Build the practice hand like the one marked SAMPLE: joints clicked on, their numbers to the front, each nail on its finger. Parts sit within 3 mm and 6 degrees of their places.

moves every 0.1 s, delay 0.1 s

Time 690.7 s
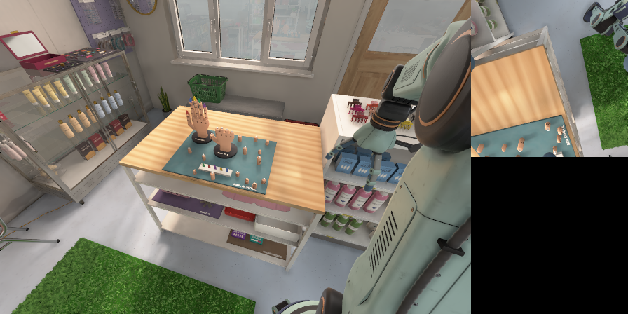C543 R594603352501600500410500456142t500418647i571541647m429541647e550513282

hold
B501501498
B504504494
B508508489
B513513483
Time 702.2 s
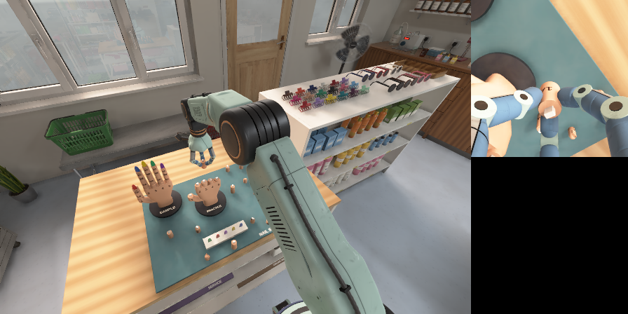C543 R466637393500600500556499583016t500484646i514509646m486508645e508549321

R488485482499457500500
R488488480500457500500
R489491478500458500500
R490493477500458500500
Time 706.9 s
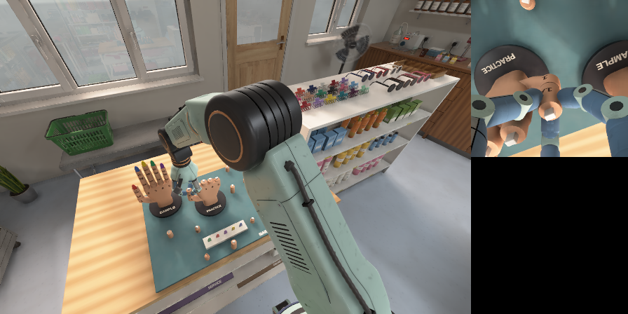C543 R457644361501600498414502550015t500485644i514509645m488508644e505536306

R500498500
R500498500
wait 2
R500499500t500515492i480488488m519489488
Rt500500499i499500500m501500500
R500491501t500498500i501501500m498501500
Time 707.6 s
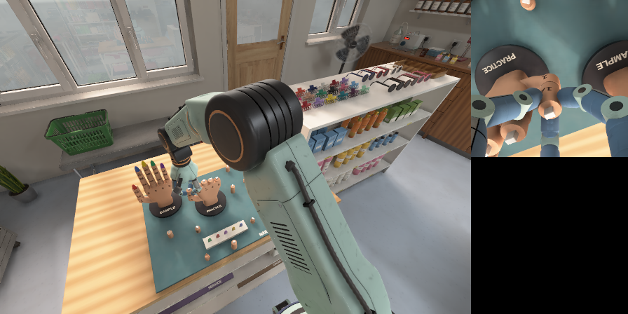C543 R457643361501600498414502550017t500483645i515509646m487508645e506535306

R501481502t500497500i503502500m497502500
R506472506500503500500t500490500i508505499m490505500
R511470512500507499500t500490501i510505500m490506501
R517474521500516499500t500492501m491504501
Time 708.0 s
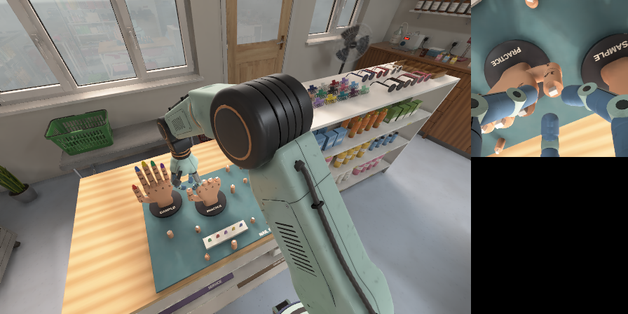C543 R459633363501600498416502554034t500474645i522513645m479512645e509532304

R523482527500525499500i504502501m495502501
R525490530500533499500
R525496531501538499500
R526500531501540499500
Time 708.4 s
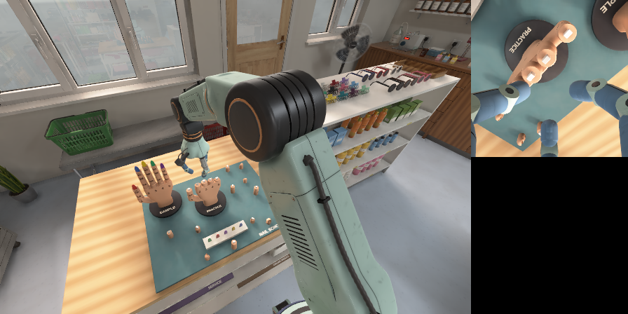C543 R470627376501600498450502586043t500471646i526515646m475514646e513533309

R526503530501540500500
R525506530501541500500
R525508531501541499500
R525510530500541499500
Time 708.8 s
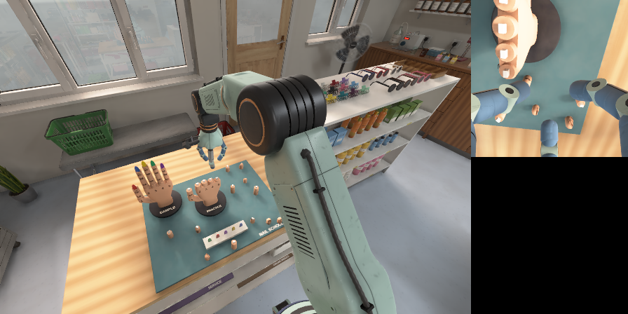C543 R481629389501600498509501600043t500471646i526515646m475514646e516538316

R524511529501540500500
R524513528501540499500
R524515528501541499500
R523517528501540500500
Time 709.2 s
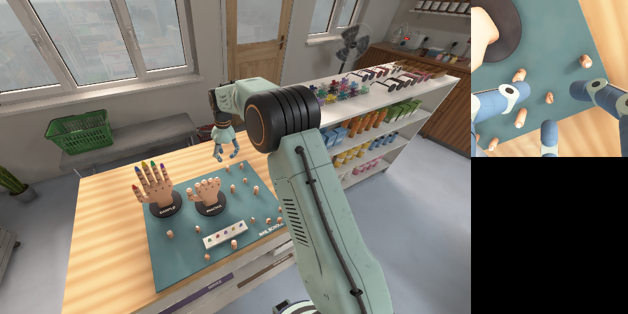C543 R492635401501600499565500576043t500471646i526515646m475514646e519546324

R522519527501540500500
R522522526500541500500
R521525525501539500500
R519531524501534500500
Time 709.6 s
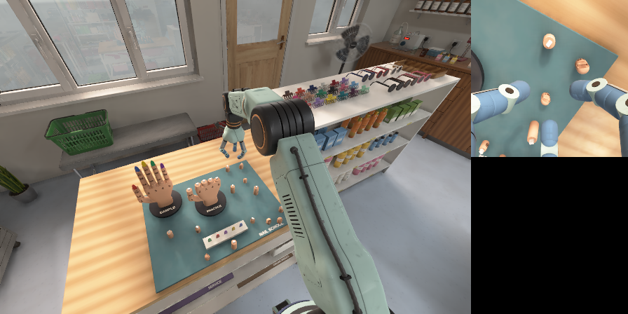C543 R502644413500600499597500526043t500471646i526515646m475514646e523556333

R517535521501527500500
R512535515501516500500
R508532509500506500500
R503522503500501500500
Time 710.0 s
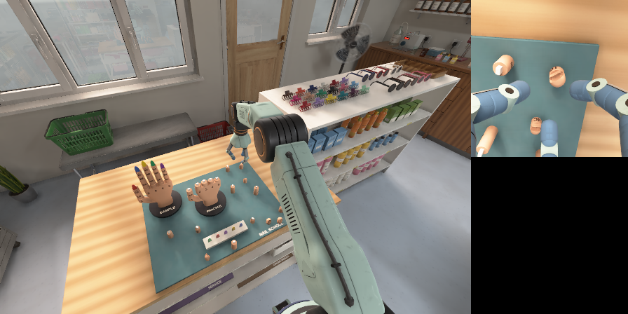C543 R507659419500600499600500499043t500471646i526515646m475514646e525568339

R501514501
R500506500
hold
hold
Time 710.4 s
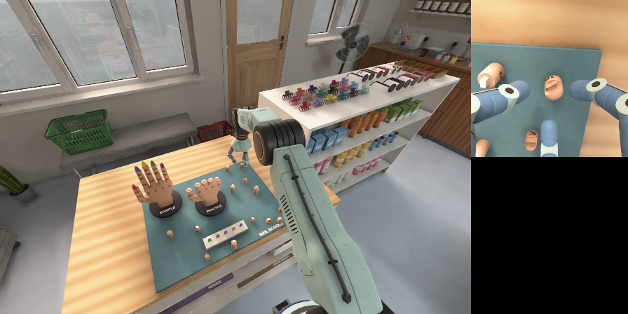C543 R508663420500600500600500499043t500471646i526515646m475514646e525570340

hold
R501507501500501500500t500504500i496498500m504498500
R503515502500502500500
R503520502500502500500t500504500i496498500
R502518501t500504500i496497500m504498500
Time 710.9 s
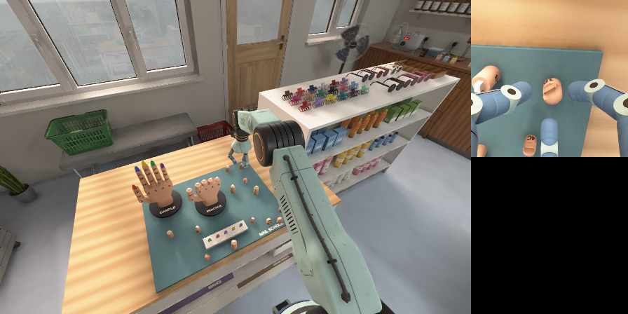C543 R508667420500600499600500498036t500474646i523514646m478513646e525574341

R501513500t500504500
R500508500t500504500i496497500m504498500
Rt500504500i496498500m504498500
R500501500t500504500i496498500m504498500
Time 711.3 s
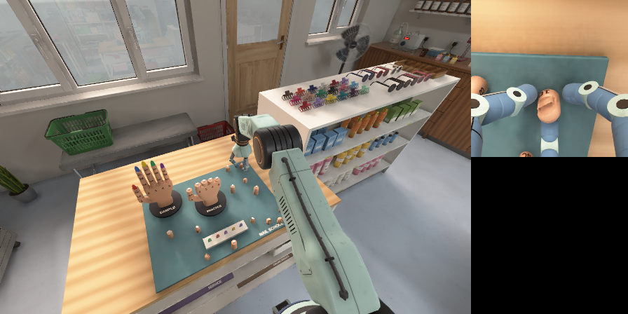C543 R509672420500600500600500497027t500479646i519511646m482511646e525576342

Rt500504500i496498500m504498500
Rt500504500i496498500m504498500
Rt500499500i496498500m501499500
Rt500502499i496498498m503497498
